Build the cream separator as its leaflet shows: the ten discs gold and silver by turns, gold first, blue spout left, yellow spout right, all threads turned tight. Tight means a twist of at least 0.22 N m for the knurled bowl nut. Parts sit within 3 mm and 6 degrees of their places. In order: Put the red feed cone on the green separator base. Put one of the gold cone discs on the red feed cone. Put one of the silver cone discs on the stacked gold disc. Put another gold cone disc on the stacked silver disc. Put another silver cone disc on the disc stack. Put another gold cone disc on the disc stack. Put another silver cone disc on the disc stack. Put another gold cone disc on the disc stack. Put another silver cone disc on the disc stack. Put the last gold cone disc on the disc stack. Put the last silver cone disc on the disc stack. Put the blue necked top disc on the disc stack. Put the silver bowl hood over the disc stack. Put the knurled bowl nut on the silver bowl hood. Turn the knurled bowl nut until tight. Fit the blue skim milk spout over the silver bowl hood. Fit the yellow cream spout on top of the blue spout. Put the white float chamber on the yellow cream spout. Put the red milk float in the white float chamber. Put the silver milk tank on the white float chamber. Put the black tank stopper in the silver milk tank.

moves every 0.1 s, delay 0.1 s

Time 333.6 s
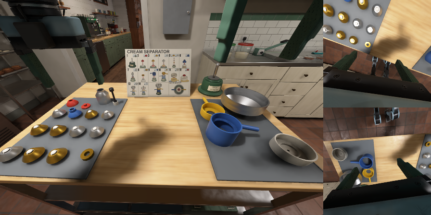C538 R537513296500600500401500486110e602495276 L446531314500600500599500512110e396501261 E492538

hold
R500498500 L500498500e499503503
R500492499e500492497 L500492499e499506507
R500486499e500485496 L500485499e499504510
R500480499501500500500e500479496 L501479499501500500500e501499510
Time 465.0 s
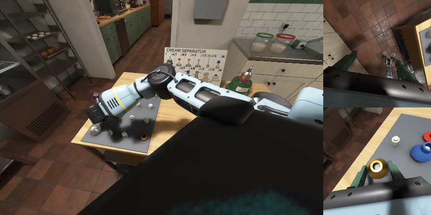C548 R413625354463571561585500552058e504555331 L358559241500600500577500564110e377525170 E460548

R539469512499507500500e531474521
R554476517499509500500e542478524
R562482520500511500500e547481522
R566489519500512499500e548487519
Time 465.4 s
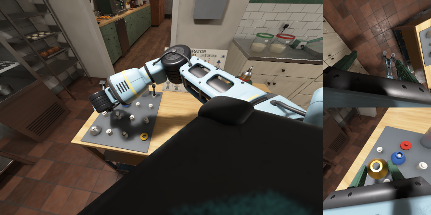C548 R428611359468571563590500544058e517544339 L358558241500600500577500564110e377525169 E460548

R566488519500512500500e550488516
R566490519500511500500e552490513
R566490520500511499500e553492509
R566489520500512499500e554493505
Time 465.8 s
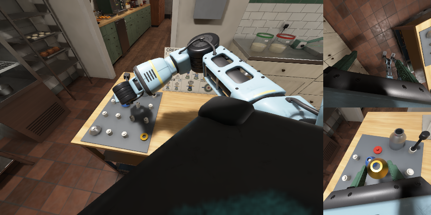C548 R457605367479570568596501529058e538538346 L358559241500600500577500564110e377525169 E460548

R566489520500512500500e555494501
R567491519499512500500e557497498
R566489519500512500500e556498494
R566489519500512499500e556501490
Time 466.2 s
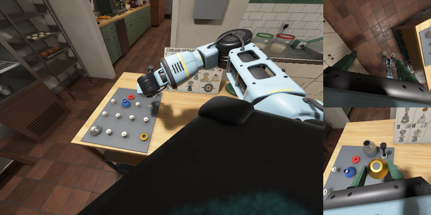C548 R485601375491571570599501512058e563536347 L358559241500600500577500564110e377525169 E460548

R565488519500511499500e555502485
R565489518500511499500e555505481
R566488519500511500500e553508477
R566490519500512500500e549512475
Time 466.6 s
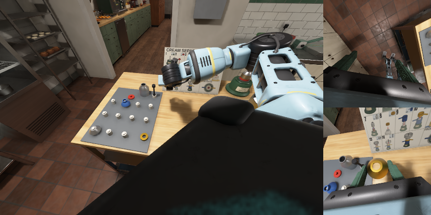C548 R514596383503571571600500496058e587538341 L358558241500600500577500564110e377525169 E460548

R565490518500512500500
R564488518501511499500
R565489518500511499500
R566489518500512500500
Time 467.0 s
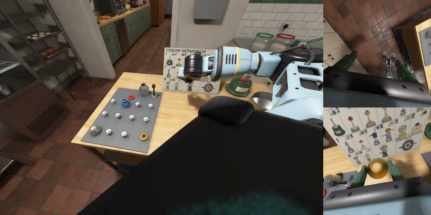C548 R542591391515571569598500479058e607544329 L358559241500600500577500564110e377525170 E460548

R565489517500512500500
R565489517501511499500e520516475
R565489518501511499500e516516479
R565489518500511500500e512513483
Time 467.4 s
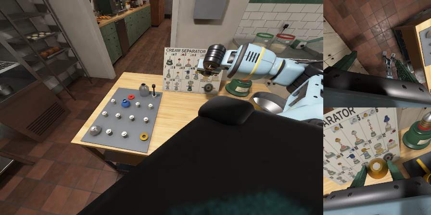C548 R571586399526571565593500462058e619550317 L358559241500600500577500564110e377525169 E460548

R565488518500511500500e509509486
R565489517500511499500
R564489517501512499500
R565489517501512499500
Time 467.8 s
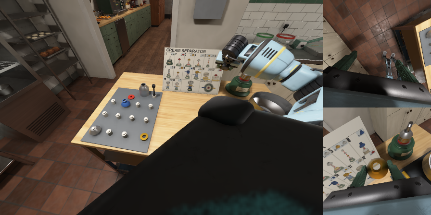C548 R599581407536571560585500448058e623554311 L358558241500600500577500564110e377525169 E460548

R565488517500511499500e498499503
R564489517500511499500e495498507
R562492517501511499500
R558497516501510499500
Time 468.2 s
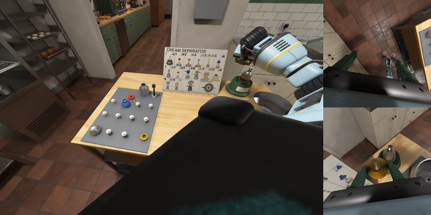C548 R627577414546571553575500434058e622553312 L358558241500600500577500564110e377525169 E460548

R545508512500508499500
R530517508501505499500
R514522505501502499500
R504523502
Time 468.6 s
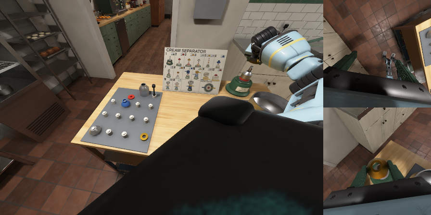C548 R647580419552571547567500425058e619550316 L358558241500600500577500564110e377525169 E460548

R499517501500500500500
R499509500
R499504500
hold
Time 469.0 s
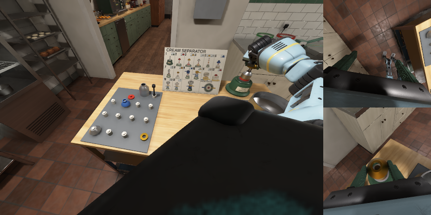C548 R649587420553571547566500425058e619550316 L358558241500600500577500564110e377525169 E460548

hold
hold
hold
R500510500
R500520500
